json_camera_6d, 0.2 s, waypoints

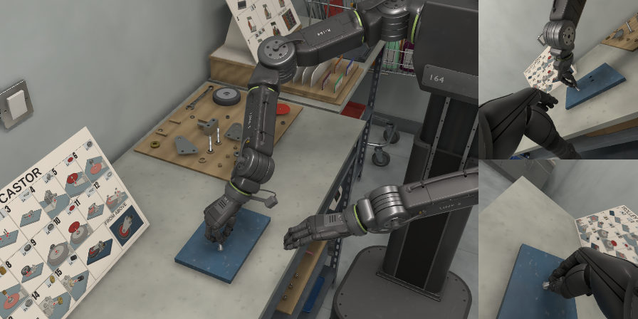R -42 189 1210, -3 75 66, -82 36 -44, 0, tips 12 33 105, 19 42 105, 5 47 105, -8 34 52, -18 34 47. L 152 187 1102, -29 74 61, 95 30 9, 81, tips 13 10 103, 18 -89 104, 3 -90 105, -11 -90 102, -24 -88 86. Base. Camera 938, 0 -79 -61
{"right": {"position": [-0.042, 0.189, 1.210], "rotation": [0.566, 0.555, -0.609, -0.824, 0.358, -0.439], "gripper": 0.000, "thumb": [0.012, 0.033, 0.105], "index": [0.019, 0.042, 0.105], "middle": [0.005, 0.047, 0.105], "ring": [-0.008, 0.034, 0.052], "little": [-0.018, 0.034, 0.047]}, "left": {"position": [0.152, 0.187, 1.102], "rotation": [0.112, -0.606, 0.788, 0.950, 0.297, 0.093], "gripper": 0.081, "thumb": [0.013, 0.010, 0.103], "index": [0.018, -0.089, 0.104], "middle": [0.003, -0.090, 0.105], "ring": [-0.011, -0.090, 0.102], "little": [-0.024, -0.088, 0.086]}, "base": [0.000, 0.000, 0.000]}

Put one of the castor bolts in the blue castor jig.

{"right": {"position": [-0.042, 0.189, 1.210], "rotation": [0.566, 0.555, -0.609, -0.824, 0.358, -0.439], "gripper": 0.002, "thumb": [0.012, 0.031, 0.105], "index": [0.019, 0.043, 0.106], "middle": [0.005, 0.049, 0.105], "ring": [-0.008, 0.034, 0.052], "little": [-0.018, 0.034, 0.047]}, "left": {"position": [0.152, 0.187, 1.101], "rotation": [0.112, -0.606, 0.788, 0.950, 0.297, 0.093], "gripper": 0.081, "thumb": [0.013, 0.010, 0.103], "index": [0.018, -0.089, 0.104], "middle": [0.003, -0.090, 0.105], "ring": [-0.011, -0.090, 0.102], "little": [-0.024, -0.088, 0.086]}, "base": [0.000, 0.000, 0.000]}
